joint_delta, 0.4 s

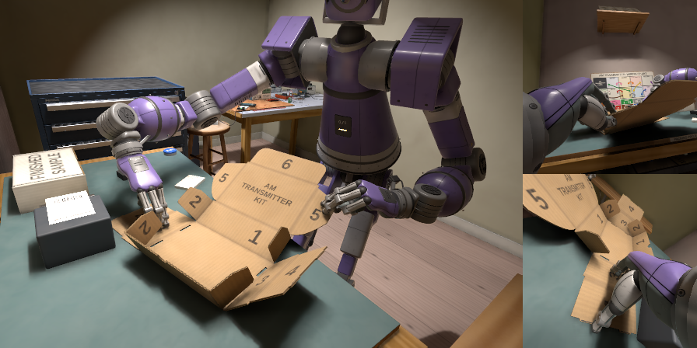R joints 74 36 -33 67 82 -84 -69, 564 -232 30, 1 -2 -100, 17 98 -1, 96, tips 15 -13 123, 21 106 124, 4 106 126, -12 107 121. L joints -7 25 5 127 119 -29 -67, 368 121 94, 47 -74 -47, -65 7 -76, 0, tips 14 -39 125, 23 -51 124, 4 -52 126, -10 -43 56. Torso joints 420. Base. Camera 917 334 419, -74 -53 -41, -60 80 5

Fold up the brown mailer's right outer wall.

R508503492516487488525500t501499500i500500500m498501501r500500500 L499502499501499503503500t504469485i497511495m500516490r500500500 B500500500
